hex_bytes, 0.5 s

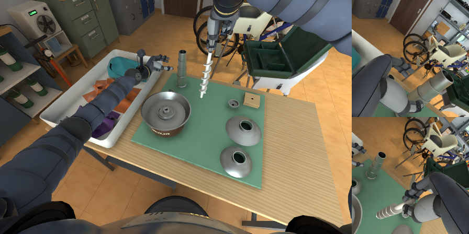R 113 248 451, 1 100 0, 23 0 97, 2, tips 15 37 124, 24 53 126, 6 55 125, -10 43 56, -22 42 51. L -38 456 661, 90 31 31, 33 0 -94, 60, tips 15 -9 124, 24 -84 126, 6 -84 125, -10 -40 66, -22 -40 60. Base. Camera 628, 0 82 58, 100 0 0

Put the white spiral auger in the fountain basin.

CDC54277A7F78084D8FFF8008008008008008008008008008008008008008008008008008008008008005DE800800800800800800800800800800800800800800800800800800
